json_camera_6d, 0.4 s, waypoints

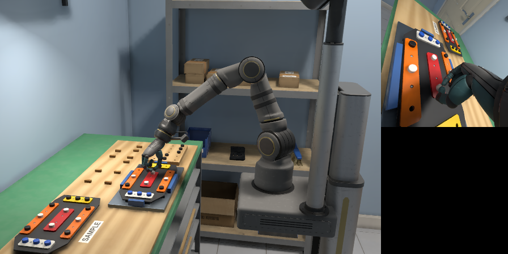R -136 158 1371, -1 96 30, -82 16 -55, 0, tips 15 29 90, 16 46 92, 5 37 62. Base. Camera 608, 1 -96 -30
{"arm": {"position": [-0.136, 0.158, 1.371], "rotation": [0.577, 0.246, -0.779, -0.817, 0.162, -0.554], "gripper": 0.000, "thumb": [0.015, 0.029, 0.090], "index": [0.016, 0.046, 0.092], "middle": [0.005, 0.037, 0.062]}, "base": [0.000, 0.000, 0.000]}

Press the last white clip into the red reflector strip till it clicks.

{"arm": {"position": [-0.136, 0.169, 1.374], "rotation": [0.577, 0.246, -0.779, -0.817, 0.162, -0.553], "gripper": 0.000, "thumb": [0.015, 0.034, 0.091], "index": [0.016, 0.043, 0.091], "middle": [0.005, 0.037, 0.063]}, "base": [0.000, 0.000, 0.000]}
